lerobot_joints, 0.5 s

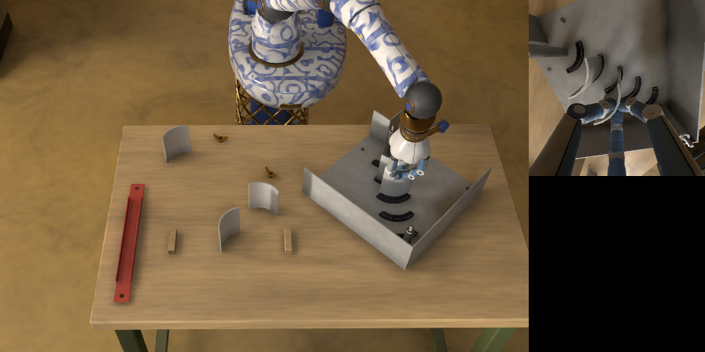R joints -25 47 5 60 -2 75 29, 571 275 981, -5 2 -100, 100 -1 -5, 0, tips 0 -9 146, 6 3 146, -7 4 145. Torso joints 527. Base. Camera 1484 -67 2141, -62 2 -79, 2 100 1
{"j1.pos": -24.7, "j2.pos": 46.7, "j3.pos": 5.2, "j4.pos": 60.3, "j5.pos": -1.6, "j6.pos": 75.2, "j7.pos": 29.2, "grip.pos": 0, "thumb_x.pos": 0.0, "thumb_y.pos": -9.4, "thumb_z.pos": 146.2, "index_x.pos": 6.1, "index_y.pos": 3.4, "index_z.pos": 145.6, "middle_x.pos": -6.8, "middle_y.pos": 3.6, "middle_z.pos": 145.1, "t1.pos": 526.8, "forward.pos": 0.0, "left.pos": 0.0, "turn_left.pos": 0.0}

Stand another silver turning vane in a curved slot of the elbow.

{"j1.pos": -24.6, "j2.pos": 48.1, "j3.pos": 5.0, "j4.pos": 62.1, "j5.pos": -1.2, "j6.pos": 72.1, "j7.pos": 30.1, "grip.pos": 0, "thumb_x.pos": 0.0, "thumb_y.pos": 2.9, "thumb_z.pos": 139.2, "index_x.pos": -2.0, "index_y.pos": -7.4, "index_z.pos": 138.6, "middle_x.pos": -0.6, "middle_y.pos": -5.4, "middle_z.pos": 139.9, "t1.pos": 526.8, "forward.pos": 0.0, "left.pos": 0.0, "turn_left.pos": 0.0}
